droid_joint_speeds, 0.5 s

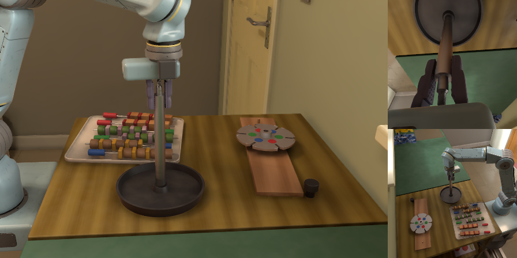R joints 6 17 -23 83 -23 97 24, 502 -187 211, 0 0 -100, 99 13 0, 21. Torso joints 511. Base. Camera 472 -958 510, 10 90 -42, 99 -11 2

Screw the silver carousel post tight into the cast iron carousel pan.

[-0.24, 0.05, -0.39, 0.00, 0.11, 0.04, 1.84, 1.00, 0.000, 0.000, 0.000, 0.000]
